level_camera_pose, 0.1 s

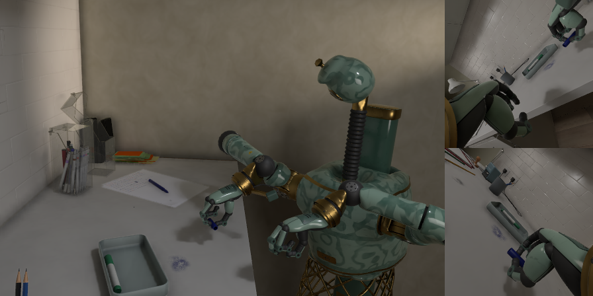R -5 450 899, -27 96 -12, -88 -29 -38, 2, tips 15 27 90, 15 47 92, 6 37 53. L 147 438 750, -31 94 -14, 86 34 37, 10, tips 14 -23 91, 15 -56 91, 5 -36 62. Camera 502, 1 27 96, 100 -5 0
R499612475473596488412471462002t500500500i500500500m500500500 L537610437469594486586534537010t500500500i500500500m500500500

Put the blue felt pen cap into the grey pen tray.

R497613474475596486412471463000t501505498i501495497 L537610437469594486586534537011m500499500
